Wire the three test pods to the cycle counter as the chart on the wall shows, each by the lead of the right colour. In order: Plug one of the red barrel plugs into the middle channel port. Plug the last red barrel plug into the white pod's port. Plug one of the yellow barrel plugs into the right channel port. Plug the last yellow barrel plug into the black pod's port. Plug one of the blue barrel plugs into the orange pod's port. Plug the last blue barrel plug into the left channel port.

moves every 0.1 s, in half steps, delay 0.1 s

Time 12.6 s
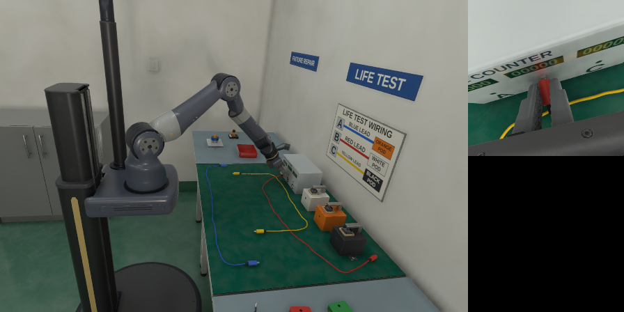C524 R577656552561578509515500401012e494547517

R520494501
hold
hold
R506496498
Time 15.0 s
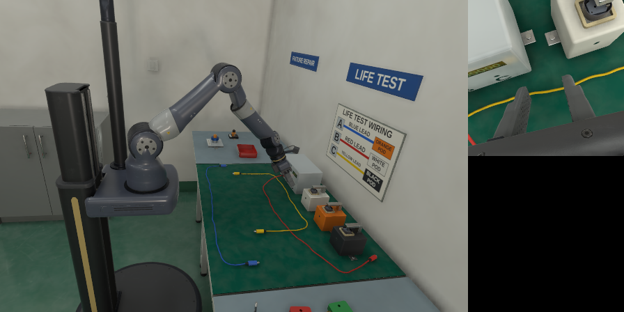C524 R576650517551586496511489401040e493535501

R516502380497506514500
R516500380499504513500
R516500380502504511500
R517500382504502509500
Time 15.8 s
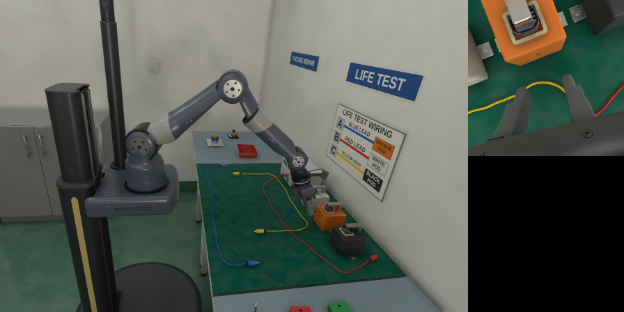C524 R585650465538592497508494400040e500538472

R518500384509496496500
R519498385507496493500
R521500384507494488500
R522500386507492486500
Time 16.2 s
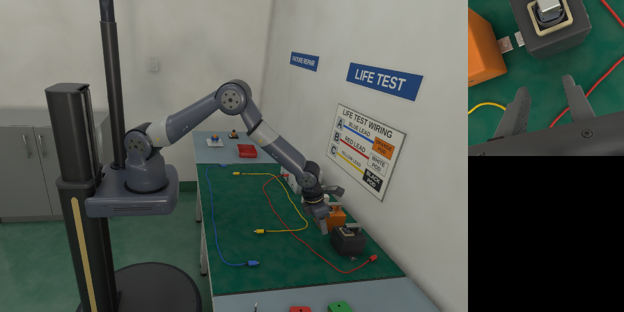C524 R590651440541591504510500401040e501543456

R521502382505492482500
R522502386503492479500
R522508398500490478500
R522514412499492479500
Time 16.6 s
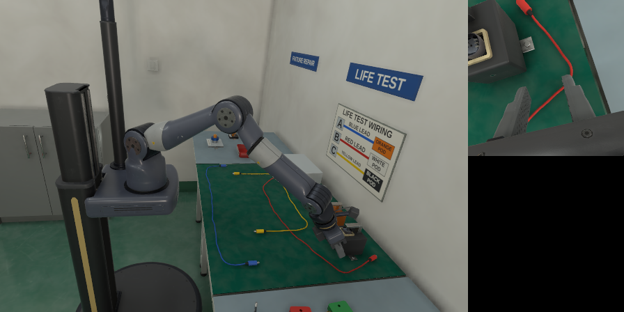C524 R595652415553584511517502401040e501552440

R519522448499496487500
R511526484
R504516502
hold
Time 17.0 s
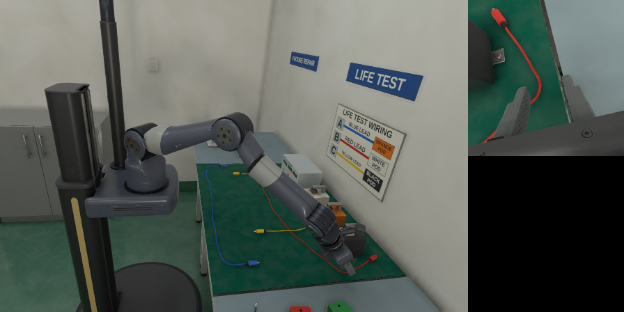C524 R599657406559580512520501402040e502562433

R498498501
hold
R499500503
R500502507500506500500
R501508513499512498500
R509514521499520498500
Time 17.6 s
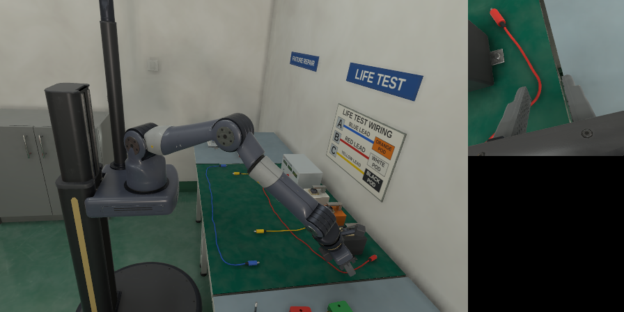C524 R599657406559580511518501402040e502563433

R512520523500524500500
R514520515500516500500
R514520507
R511516502499502498500
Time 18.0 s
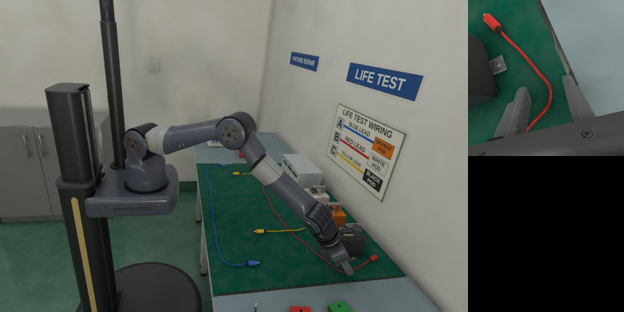C524 R602662410560580503504500400040e505563437

R508510502
R504504500500500500500
hold
hold
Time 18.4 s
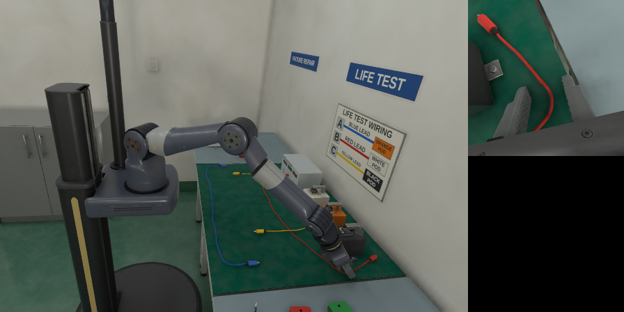C524 R604665410560580502503500400040e506567438

hold
hold
R497496502
hold
R498496504
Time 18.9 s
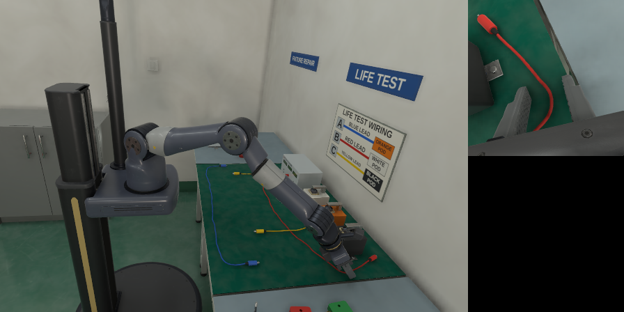C524 R604665411560580502503500400040e506567438

hold
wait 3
R497500499
R497502499
R498504501
